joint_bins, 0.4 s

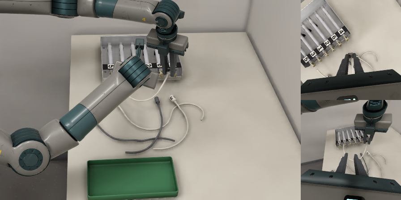R joints 58 -7 -29 67 -117 86 -30, 711 193 186, 1 76 -65, 97 -17 -19, 26. L joints 78 24 -66 50 -124 95 89, 824 330 113, 11 18 -98, 92 -39 3, 18. Torso joints 699. Camera 723 -1000 1102, 2 76 -65, 100 1 5

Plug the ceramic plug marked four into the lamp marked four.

127 108 122 87 101 52 108 51 128 128 128 128 128 128 127 0 128
